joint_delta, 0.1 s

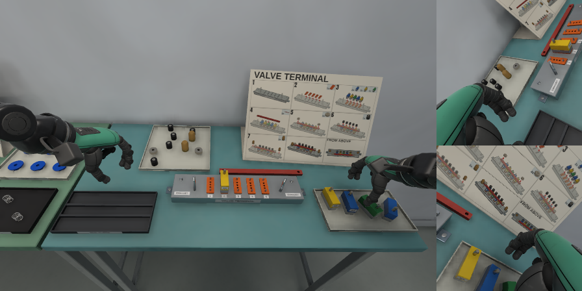R joints 51 73 -45 134 49 -81 61, 445 -240 93, -1 -1 -100, 100 -10 -1, 68, tips 15 5 125, 24 88 125, 6 88 125, -10 40 66, -21 39 59. L joints 132 99 -114 116 98 -66 -13, 430 376 161, -1 0 -100, -86 51 1, 36, tips 15 -22 124, 24 -72 125, 6 -72 125, -10 -40 66, -21 -39 59. Torso joints 243. Base. Camera 121 160 535, 73 -3 -68, -1 -100 4

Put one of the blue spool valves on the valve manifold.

R467494476496445524518501t500500500i500500500m500500500r500500499l500500500 L500501500500500500500501t500501500i500500500m500500500r500500501l500500501 B500500500
